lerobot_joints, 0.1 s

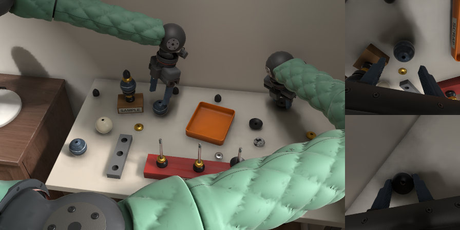R joints 86 54 -107 81 -110 60 -112, 919 -520 21, 29 -18 -94, -52 -85 0, 43. L joints 96 7 -115 80 108 -80 28, 776 -116 87, -20 17 -97, -63 -78 0, 70. Torso joints 713. Base. Camera -78 -430 913, 67 21 -71, 28 -96 -2
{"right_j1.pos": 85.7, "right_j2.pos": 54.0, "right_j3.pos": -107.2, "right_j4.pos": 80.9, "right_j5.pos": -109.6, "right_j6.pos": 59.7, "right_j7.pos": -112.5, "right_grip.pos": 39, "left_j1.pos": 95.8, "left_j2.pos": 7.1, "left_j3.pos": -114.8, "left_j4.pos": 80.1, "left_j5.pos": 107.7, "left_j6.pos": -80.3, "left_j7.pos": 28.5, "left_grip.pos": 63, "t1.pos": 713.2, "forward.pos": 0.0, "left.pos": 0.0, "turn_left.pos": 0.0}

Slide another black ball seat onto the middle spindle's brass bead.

{"right_j1.pos": 86.5, "right_j2.pos": 54.4, "right_j3.pos": -107.0, "right_j4.pos": 81.8, "right_j5.pos": -109.4, "right_j6.pos": 60.7, "right_j7.pos": -112.5, "right_grip.pos": 31, "left_j1.pos": 95.8, "left_j2.pos": 7.1, "left_j3.pos": -114.8, "left_j4.pos": 80.1, "left_j5.pos": 107.7, "left_j6.pos": -80.2, "left_j7.pos": 28.5, "left_grip.pos": 63, "t1.pos": 713.4, "forward.pos": 0.0, "left.pos": 0.0, "turn_left.pos": 0.0}
